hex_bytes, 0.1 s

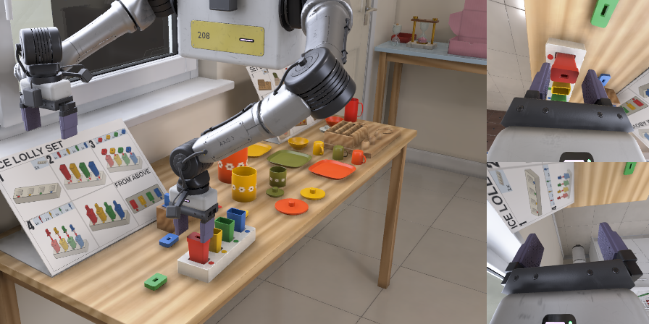R -404 412 1184, 0 100 0, 88 0 -48, 94. L -100 635 1143, 0 100 0, -87 0 50, 55. Base. Camera 747, 1 38 93, 100 -1 0

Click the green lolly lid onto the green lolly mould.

8008008008008008000008E9884830801803816698800800800
